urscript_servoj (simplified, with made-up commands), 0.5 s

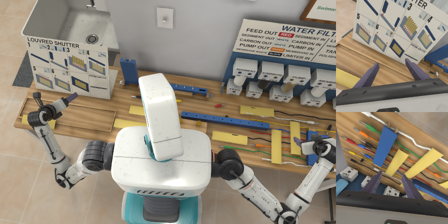R joints 131 135 -103 105 -101 82 -45, 265 -655 883, 54 -7 -84, -19 96 -20, 71. L joints -11 32 57 126 63 -98 17, 376 498 914, 70 -6 -71, 34 -85 41, 96. Torso joints 306. Base. Camera -210 -33 2106, 42 2 -91, 7 -100 0
right: servoj([2.2928, 2.3631, -1.8039, 1.8294, -1.7656, 1.4363, -0.7807])
right: rq_move(113)
left: servoj([-0.1923, 0.5545, 0.9958, 2.2075, 1.0971, -1.7121, 0.2968])
left: rq_move(63)
set_torso([0.306])
set_base([0.000, 0.000, 0.0000])

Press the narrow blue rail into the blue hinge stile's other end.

right: servoj([2.3829, 2.3703, -1.8409, 1.5121, -1.7366, 1.3386, -0.7157])
left: servoj([-0.1905, 0.5571, 0.9962, 2.2087, 1.0977, -1.7146, 0.2995])
